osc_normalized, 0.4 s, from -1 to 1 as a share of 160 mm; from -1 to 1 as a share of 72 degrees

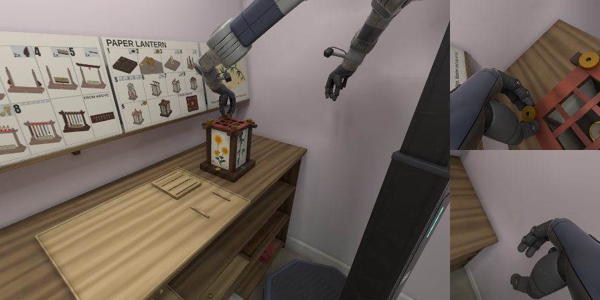R 303 -198 328, 0 0 -100, 83 -56 0, 34, tips 15 23 125, 24 71 126, 6 71 125, -10 40 67, -21 39 60. L 568 157 232, 0 0 -100, -21 98 0, 22, tips 16 -27 125, 24 -64 125, 6 -64 125, -10 -43 56, -22 -42 51. Base. Camera -256 693 498, 76 -49 -41, -53 -85 3

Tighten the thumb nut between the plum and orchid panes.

[0.000, 0.000, 0.000, 0.000, 0.000, 0.000, 0.30, 0.000, 0.000, 0.000, 0.000, 0.000, 0.000, 0.000, 0.000, 0.000, 0.000, 0.000, 0.000, 0.000, 0.000, 0.000, -0.006, 0.003, -0.001, 0.002, -0.001, 0.510, 0.29, -0.007, 0.033, 0.001, 0.000, -0.035, 0.001, 0.000, -0.033, 0.000, 0.001, 0.010, 0.035, -0.003, 0.007, 0.024, 0.000, 0.000, 0.000]
